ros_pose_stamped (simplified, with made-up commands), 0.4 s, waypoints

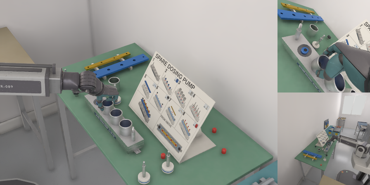R 608 -152 83, 0 -1 -100, 94 35 0, 48, tips 15 14 123, 24 76 123, 7 77 123, -8 29 64, -17 31 56. Base. Camera 88 -1390 1220, 38 68 -63, 87 -49 -1
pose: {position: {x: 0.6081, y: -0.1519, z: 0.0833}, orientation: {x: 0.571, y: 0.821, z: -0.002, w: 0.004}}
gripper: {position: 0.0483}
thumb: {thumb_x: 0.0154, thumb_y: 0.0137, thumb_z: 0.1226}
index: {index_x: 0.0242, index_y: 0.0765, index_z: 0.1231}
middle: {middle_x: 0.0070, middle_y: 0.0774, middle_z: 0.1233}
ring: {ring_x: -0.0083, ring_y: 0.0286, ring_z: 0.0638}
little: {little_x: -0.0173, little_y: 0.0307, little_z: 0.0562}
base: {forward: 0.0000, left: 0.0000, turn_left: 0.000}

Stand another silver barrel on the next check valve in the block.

pose: {position: {x: 0.6081, y: -0.1518, z: 0.0827}, orientation: {x: 0.571, y: 0.821, z: -0.002, w: 0.004}}
gripper: {position: 0.0515}
thumb: {thumb_x: 0.0155, thumb_y: 0.0119, thumb_z: 0.1222}
index: {index_x: 0.0235, index_y: 0.0788, index_z: 0.1233}
middle: {middle_x: 0.0056, middle_y: 0.0792, middle_z: 0.1235}
little: {little_x: -0.0168, little_y: 0.0307, little_z: 0.0561}
base: {forward: -0.0001, left: 0.0001, turn_left: 0.000}
